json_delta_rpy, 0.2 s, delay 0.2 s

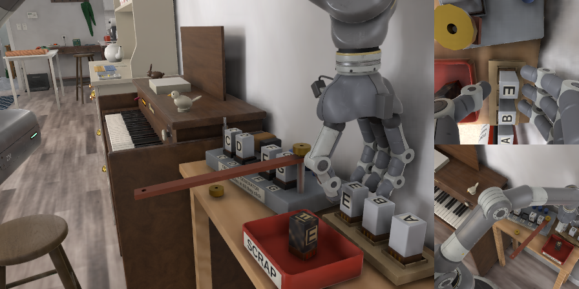R 713 -151 882, 6 1 -100, 98 16 6, 46, tips 0 -36 175, 30 29 178, 0 34 178, -30 30 178. Camera 436 -642 1130, 12 94 -32, 99 -14 -4

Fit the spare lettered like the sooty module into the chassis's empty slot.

{"arm": {"grip": 0.30}}
